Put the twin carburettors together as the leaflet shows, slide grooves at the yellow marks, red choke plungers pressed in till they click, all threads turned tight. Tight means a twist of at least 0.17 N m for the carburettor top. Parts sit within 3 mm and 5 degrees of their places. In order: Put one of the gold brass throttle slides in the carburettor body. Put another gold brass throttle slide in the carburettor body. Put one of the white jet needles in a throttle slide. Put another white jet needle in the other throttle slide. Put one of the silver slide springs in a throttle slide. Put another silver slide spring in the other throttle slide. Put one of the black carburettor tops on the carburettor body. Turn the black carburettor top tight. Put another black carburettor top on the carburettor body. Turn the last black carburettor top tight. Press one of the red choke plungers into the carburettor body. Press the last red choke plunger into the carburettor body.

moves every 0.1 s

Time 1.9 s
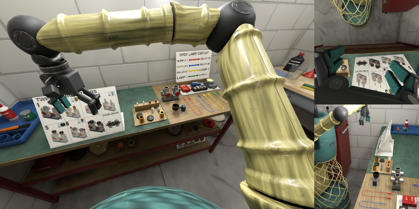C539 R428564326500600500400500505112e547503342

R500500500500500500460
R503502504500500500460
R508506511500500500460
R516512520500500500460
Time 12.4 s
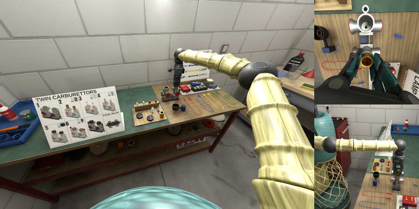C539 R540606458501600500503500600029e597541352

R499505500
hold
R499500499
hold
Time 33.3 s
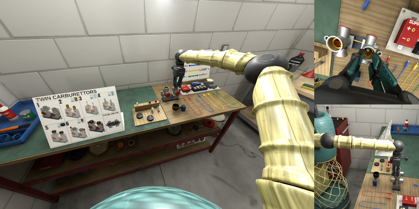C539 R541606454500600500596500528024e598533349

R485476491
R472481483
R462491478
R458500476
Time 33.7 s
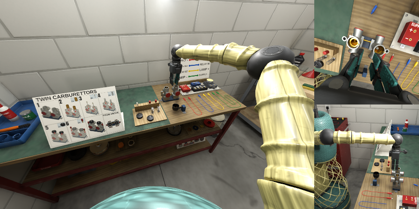C539 R530598448500600500596500528028e596527348

R456505475
R456505475
R456505475
R456505475
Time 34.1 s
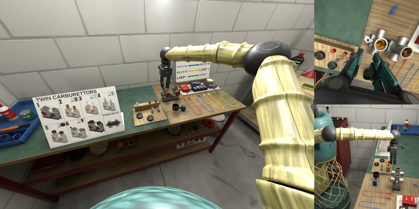C539 R511601437500600500596500528028e590524348

R457506475
R456506474
R456505474
R456505475
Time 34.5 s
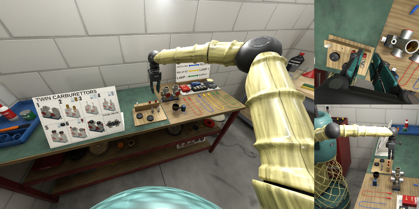C539 R492603425500600500596500528028e582521349

R457505475
R456506475
R456506475
R458507475
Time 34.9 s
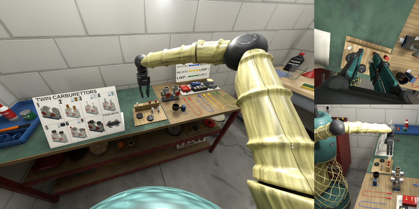C539 R473606415501600500596499528028e571519350

R465511479
R473515484
R485516492
R494515497
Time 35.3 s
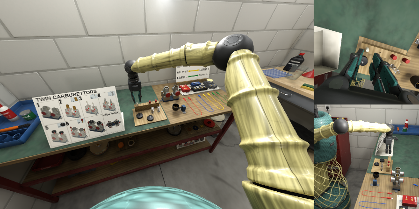C539 R462612408501600500596499528028e562520352

R500510499
R501506500
R500503500
R500502500
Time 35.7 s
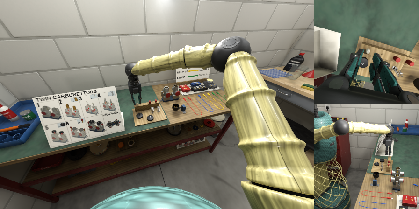C539 R461615407500600500596500528028e562522353

hold
hold
hold
R499504500
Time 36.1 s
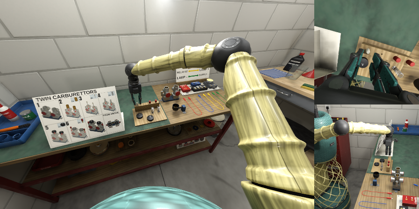C539 R461615407500600500596500528028e562522353

R500508500
R500510500
R500510500
R500509500
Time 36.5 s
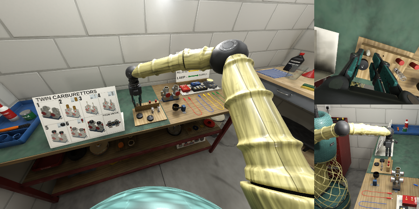C539 R461620407500600500596500528028e562524353

R500506500
R500503500
R500502500
R500501500500500500481
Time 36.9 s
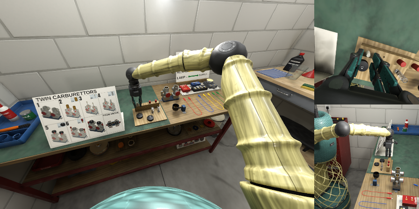C539 R461621408500600500596500528028e562525354

hold
hold
hold
hold
hold
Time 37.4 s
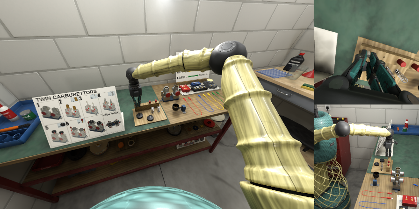C539 R462621408500600500596500528011e562525354

R500490499500500500497
R500478499
R500466500
R501459501
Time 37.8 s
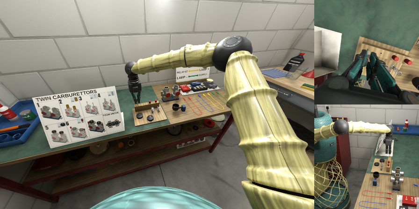C539 R462611408500600500596500528011e563521352

R510457507
R520460513
R531470521
R539480527
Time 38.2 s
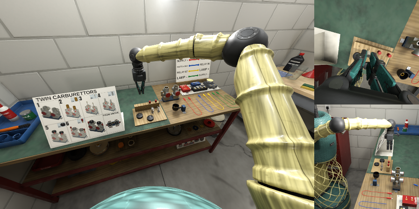C539 R472595415500600500596500528011e569516349

R542487529
R543488529
R542487528
R542487528
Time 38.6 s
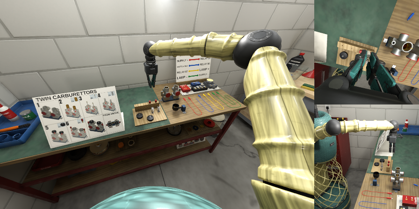C539 R490590428500600500596500529011e578517348

R542488529
R543488529
R542488529
R541489528
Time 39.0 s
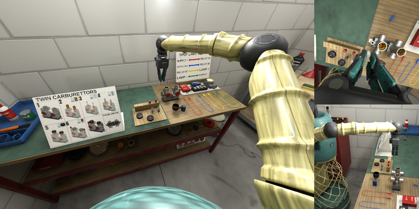C539 R509584441500600500596501528011e585519348

R535495524
R528502519
R517508512
R507511505
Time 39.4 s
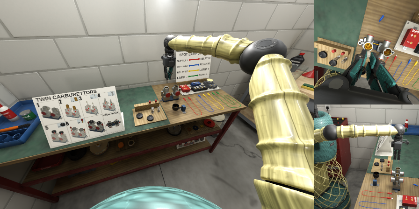C539 R519586448500600499596500528011e587523349

R501510500
R499506499
R499503500
R499502500
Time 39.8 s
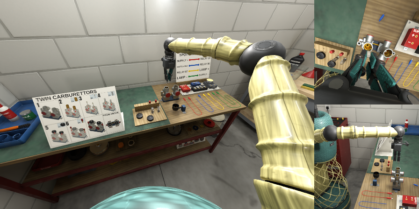C539 R520589448500600500596500528011e588524349

hold
hold
hold
R500504500
R500509500
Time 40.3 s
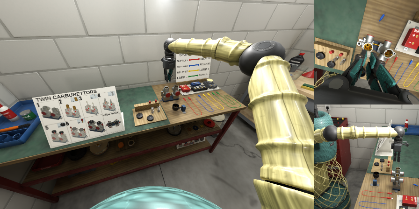C539 R520590448500600500596500528011e588524349

R500520500
R500528500
R499531500
R499528500
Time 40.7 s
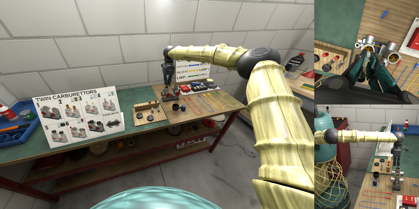C539 R519602448500600500596500529011e589529351

R500520500
R500512500
R500507499
R499504499
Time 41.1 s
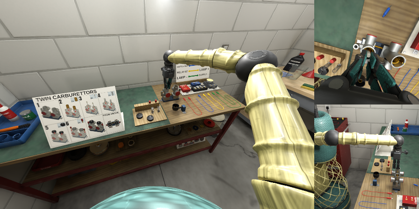C539 R520607448500600500596500528011e589532352

hold
hold
R500500500
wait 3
R499499500500500500513
hold
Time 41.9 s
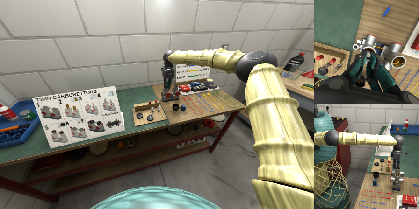C539 R519607448500600500596500528011e589532352

hold
hold
hold
hold
R500490499
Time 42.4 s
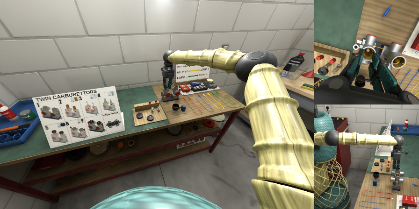C539 R519607448500600500596500528024e589532352

R499482496500500500510
R493481483
R486489469
R483501462e512482488
